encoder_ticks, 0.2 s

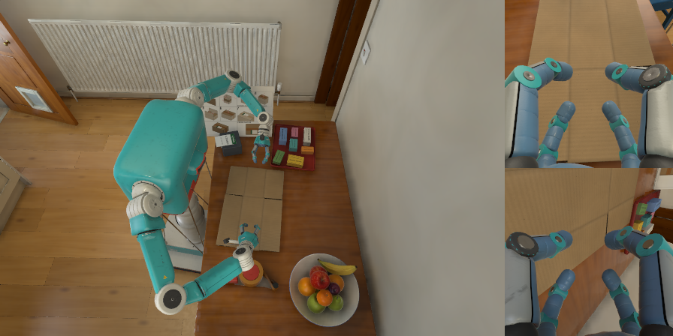R joints 38 64 -55 107 115 -47 -23, 397 -176 883, -1 79 -62, 68 46 57, 44, tips 0 -29 123, 28 0 123, 0 28 123, -29 0 123. L joints 31 68 -48 112 -57 45 -114, 379 183 922, 1 -86 -51, -69 -38 62, 44, tips 0 29 123, 29 0 123, 0 -29 123, -28 0 123. Torso joints 466. Base. Camera 478 -665 2129, -9 55 -83, 98 17 1
2481,2774,1421,3261,3352,1514,1783,44,0,-29,123,28,0,123,0,28,123,-29,0,123,2406,2824,1506,3324,1395,2565,747,44,0,29,123,29,0,123,0,-29,123,-28,0,123,466,0,0,2048

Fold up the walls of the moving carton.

2539,2802,1366,3292,3252,1497,1893,44,0,-29,123,28,0,123,0,28,123,-29,0,123,2436,2864,1460,3349,1317,2562,819,44,0,29,123,29,0,123,0,-29,123,-28,0,123,466,0,0,2048
